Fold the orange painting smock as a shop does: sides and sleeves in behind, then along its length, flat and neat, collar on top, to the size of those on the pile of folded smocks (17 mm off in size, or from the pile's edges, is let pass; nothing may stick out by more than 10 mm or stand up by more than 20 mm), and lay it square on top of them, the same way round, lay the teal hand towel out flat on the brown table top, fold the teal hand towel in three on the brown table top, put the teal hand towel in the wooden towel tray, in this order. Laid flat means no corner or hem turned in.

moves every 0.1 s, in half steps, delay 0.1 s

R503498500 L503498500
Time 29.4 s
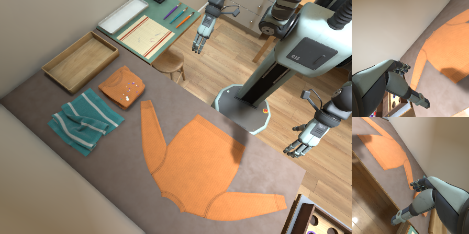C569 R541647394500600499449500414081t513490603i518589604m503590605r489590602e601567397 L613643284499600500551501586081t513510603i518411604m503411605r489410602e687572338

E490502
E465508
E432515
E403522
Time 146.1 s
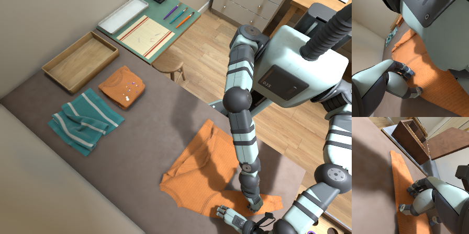C569 R594706233500600496558497419036t512515605i518564605m503563606r489564603e561624314 L569705219496600501584504446036t513485604i517436605m503436605r489436602e633634254

Le489512506
Rt500501500
hold
Rt500502500
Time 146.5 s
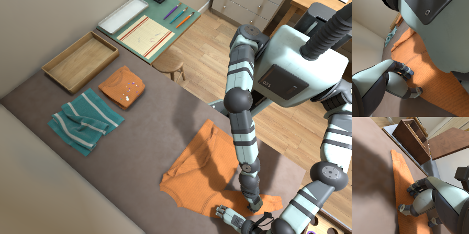C569 R594706233500600496558497419037t512514604i518564605m503563605r489564603e562626314 L569706219496600500584503446036t513485604i517436605m503436605r489436602e631635255

Ri500498500m500498500r500498500 Lt500498500i500502500m500502500r500502500
R499506504t500504500r500496500 Lt500496500m500501500r500504500
R497504506t501512498i500494499m500496499r500494500 Lt501488498i500506499m500503499r500505500
R497504506t502520496i500490498m500495498 L500502506t501480496i500510498m500505499r500505500
R497502506t502520495i500489498m501494498r500496500 L499502507t501481495i500511498m500506499
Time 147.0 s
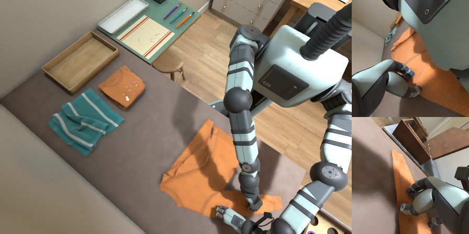C569 R594706233500600496558497419028t513520604i517560605m503560605r489559603e561625314 L569706219496600500584503446027t513479604i517440605m503439605r489440602e631635255

R499502507t501515496i500491498m501494499r500496500 Lt501486496i500509498m500506499r500504500
R499500507i500493499m500495500r500495500 L500498506t501492497i500507498m500506499r500505500
R499498507t500505499m500496500 L500498506t500495499i500505499r500505500
R499498507t500504499i500496499m500496500r500496499 Li500504500m500504500r500504500
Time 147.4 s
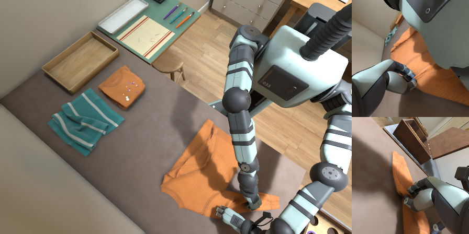C569 R594707234500600496558497419002t514536600i518549603m504553603r489553603e560625315 L568707219496600501584504446001t514463600i518450603m503447603r489447602e631635255

R497500506t501505499i500495499m500496500r500496499 L500498506t500496499i500505499m500503500r500503500
R497500506t501506498i500494499m500496500r500496500 Lt500495499i500506499m500504500r500503500
L499498507t500494498i499506498r500503500
R497500506t500507497i499493498m500496499r500497500 Lt500493498i499507498m500503500r500503500
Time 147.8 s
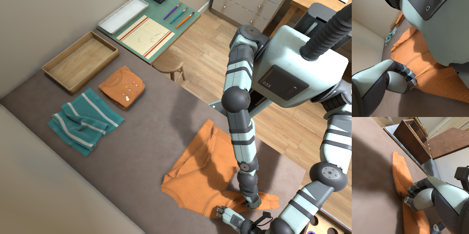C569 R593706234500600496558496419000t514537601i518549604m504549604r489549602e559624315 L568707219496600501584504446000t514462601i518451604m503450604r489450603e631635255

R497500506t501508497i499492498r500497500 Lt500492497m500503499r500503500
R497500506 L500500506i500508498
R497500506t501509497m500497500 L499500507t501492497i500509497m500504499r500502500
Ri500492497r500498500 Lt501491497
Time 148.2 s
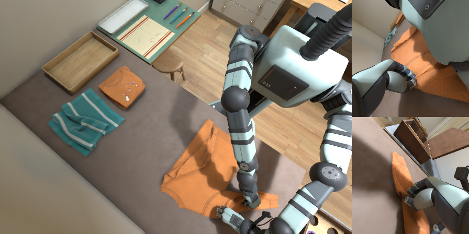C569 R593706235500600496558496419000t514537601i517548604m503547604r489546602e559624315 L568707220496600501584504446000t514463601i517451604m503451604r489453603e631635255

R499502507t501510496i500491497m500497499
R499502507t501511496m500496499r500498500 L500500506i500510497m501504499r500501500
Lt501490496
R499502504 L500500506r500502500
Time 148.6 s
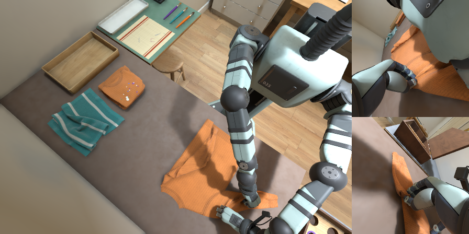C569 R592706235500600496558496419000t514538602i518548605m503546604r489544602e558624315 L567707220496600501584504446000t515463602i518451605m504452604r489455603e631635255

Rt501511495i499489496m500496498r500498500 Lt500489495m500504498
Li499510496
hold
Lm500503499
R499500504t501512495
R497498506 L500498506
R494492506500498500500 L499494507i499511496
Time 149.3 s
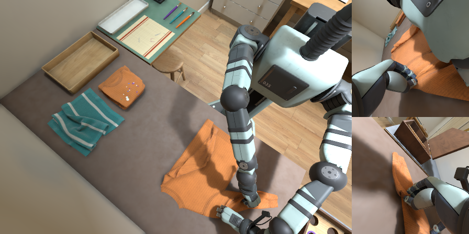C569 R592706236500600496558496419000t514538602i517548605m503546604r489543602e558623315 L567707220496600501584504446000t515463602i518451605m503454604r489456603e631635255

R491482508500496500500m501496499 L496488510499496501500t500488495
R487474513500494500500i500488496 L493480510499494501500r500501500
R484466516500494500500 L490474513499494499500
R479462518500492500500r500499500 L486472517499494499500m500503499
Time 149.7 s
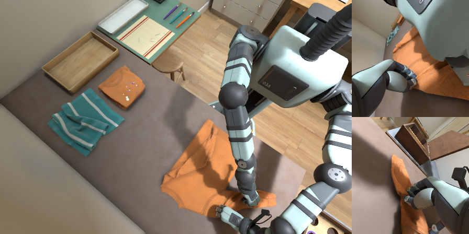C569 R590702237500600496561497421000t514537602i518548605m503545605r489543602e556620316 L566704221496600500586504449000t514462602i519451605m503454604r489456603e633633254

R473460521500490500500t501513494m500496498 L484472518500494500500
R470460521500492500500 L483474520500494500500i498512496
R470462524500492500500m500496498 L480474520500494500500r500501500
R469464525500492500500 L480474520500494500500
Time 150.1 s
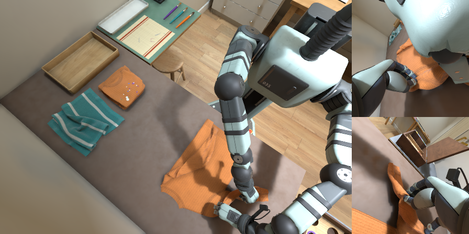C569 R585694241501600496566497425000t514537602i518548605m503545604r489542602e551613320 L562698224496600500588503453000t514462602i518451605m503455603r489457603e634629253

R466466525501492499500e470482521 L479476521500494500500t501487494
R466466525500494500500i498488495e470484521 L479476521500494500500i500512495
R467468527500494500500 L476476521500494500500
R465468527500492500500 L477478523500494500500
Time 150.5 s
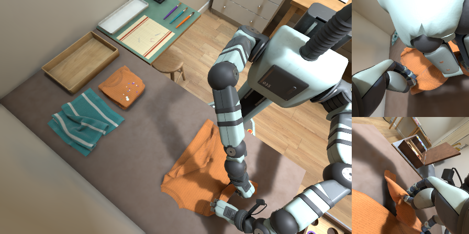C569 R578687246501600496570496429000t514537602i517548605m503544604r489542602e544607325 L557693228496600500590503457000t514462602i518452606m503456603r489458603e634626254

R465470527500492500500 L477480523499494501500
R465472527500492500500 L477480523500494500500e482502507
R463472528501492501500 L476480521500494500500
R463474528503492500500 L474484523500494500500
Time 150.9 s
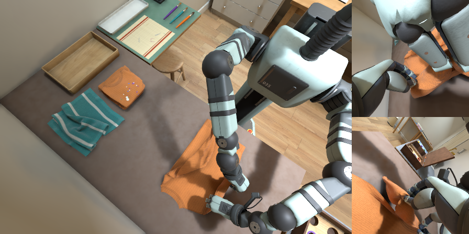C569 R569680253501600496575497434000t513537602i517548605m503544604r489542602e538601333 L551689233496600500592504462000t514462602i518452605m503456603r489458603e632624255

R463478528501492499500 L474484523500492500500
R460484531500490500500 L476488524500492500500
R460498531500490500500 L476498524499492501500
R462512530500490500500 L474508523499490501500
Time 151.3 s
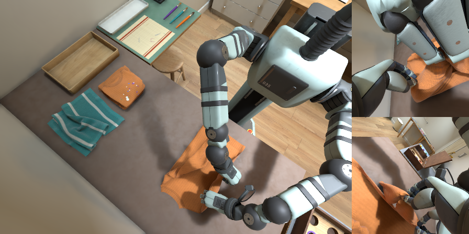C569 R561676258501600496579497438000t513537602i517548605m503544604r489542602e535598337 L545686237496600499594503467000t514462602i518452605m503456603r489458603e630624256

R463522528500488500500 L477514520500490500500
R465526527500488500500 L479516518500492500500
R467528527500490500500 L479516518500492500500
R469528525500490500500 L480518520500492500500
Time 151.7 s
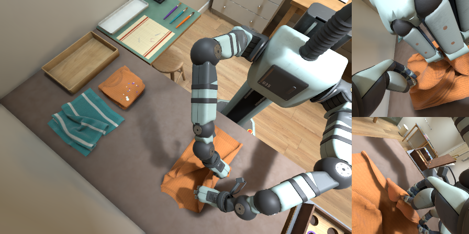C569 R553682264502600497584497445000t513537602i517548605m503544604r489542602e531600340 L540690240496600499596504473000t514462602i518452605m503456603r489458603e628626257

R469530525500490500500 L482520518500492500500
R470532524500490500500 L482522518500492500500
R472534523500490500500 L482520516499492501500
R473534521500490500500 L483522514499492501500
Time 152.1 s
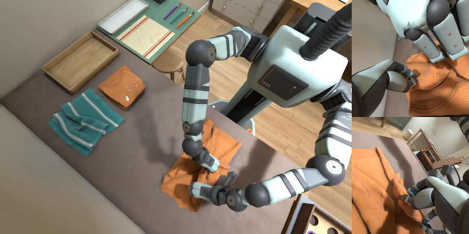C569 R546690270502600497588496453000t513537602i516548605m503544604r489542602e527605342 L535695244496600499598504480000t514462602i518452605m503456603r489458603e624629260

R474536520500490500500 L486522514500492500500
R477536517500490500500 L487522513500492500500
R483532514500492500500 L491520511500492500500
R490524510500492500500 L496516507500494500500
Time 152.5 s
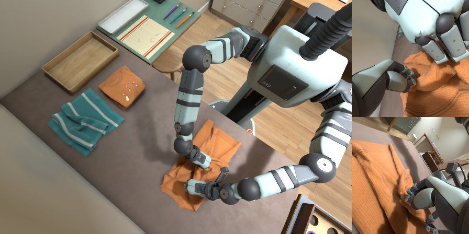C569 R540698274503600497591496459000t513537602i516548605m503544604r489542602e525610341 L531700247496600498599503486000t514462602i518452605m503455603r489458603e621633261

R494516508 L497510506500496500500
R497510506499496501500 L500506506
R500504503 L501502504
hold
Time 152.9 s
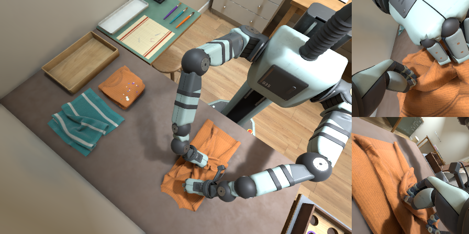C569 R539701275502600497592496462000t513537602i516548605m503544604r489542602e525612341 L531702248497600498599503488000t514462602i518452605m503455603r489458603e620634262

hold
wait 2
R504498501 L504498501
R506498500 L506498500
hold
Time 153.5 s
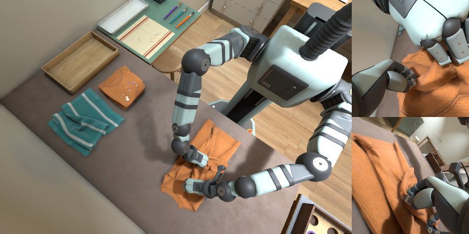C569 R540701275502600497592496462000t513537602i516548605m503544604r489542602e525612340 L531702247497600498599503488000t514462602i518452605m503455603r489458603e620634262

hold
hold
R501496501 L501496501
R500492503 L501494501
R497488506 L501492504
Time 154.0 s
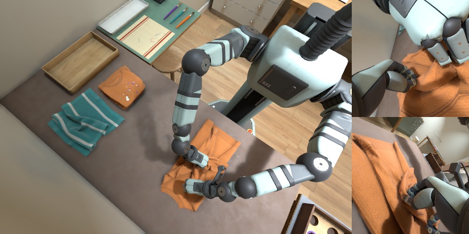C569 R540700274502600497592496462000t513537602i516548605m503544604r489542602e525612340 L531702247497600498599503488000t514462602i518452605m503455603r489458603e620634262

R496484507 L499490507
R491484508 L493490507
R484488510 L490492510
R483494511 L489494511
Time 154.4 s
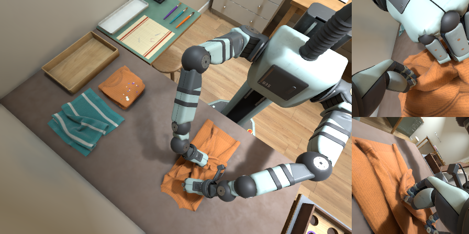C569 R538698275502600497592496462000t513537602i516548605m503544604r489542602e525610342 L529700248496600498599503488000t514462602i518452605m503455603r489458603e619633263

R483498511 L487498510
R486504511 L489502508
R487510510 L491504508
R490512507 L496506507
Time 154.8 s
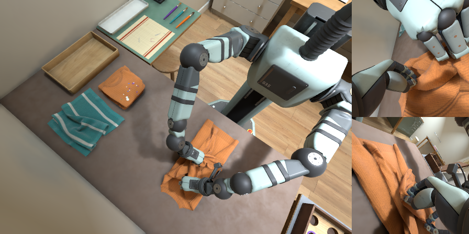C569 R534698278502600496592496462000t513537602i516548605m503544604r489542602e523610344 L526700250497600498599503488000t514462602i518452605m503455603r489458603e616633266

R493512507 L497508506
R497510506 L499508504
R500508503
L503500503
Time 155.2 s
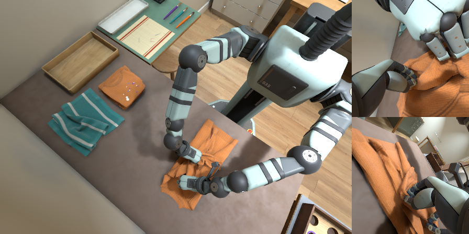C569 R532700279502600497592496462000t513537602i516548605m503544604r489542602e523611344 L525702251497600498599503488000t514462602i518452605m503455603r489458603e614634268

R503500500
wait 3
Rt501511496i500489496 Lt501489496i499511496
Rt500504499i501494498m501500500r500503500 Lt500497499i499506498m501500501r500497500
Rt499493502i501501500m500505501r500508500 Lt499508502i499499500m500494502r500492500
R501496501t499490502i501503500m500507501r500510500 L504496501t499510502i499497499m500493501
